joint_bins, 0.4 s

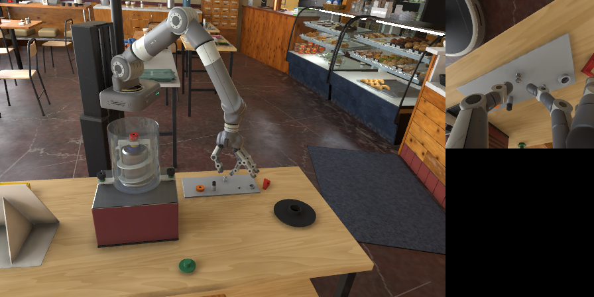R joints 14 47 -5 97 -21 39 -12, 606 -222 67, -1 -18 -98, 99 -11 1, 26, tips 0 -26 176, 30 125 157, 0 23 178, -30 125 157. Torso joints 773. Base. Camera 800 -1384 787, -16 87 -47, 97 21 6

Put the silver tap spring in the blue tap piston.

128 131 128 128 129 124 130 43 128 128 128 128 128 128 128 128 128 128 128 128 128 128 128 128
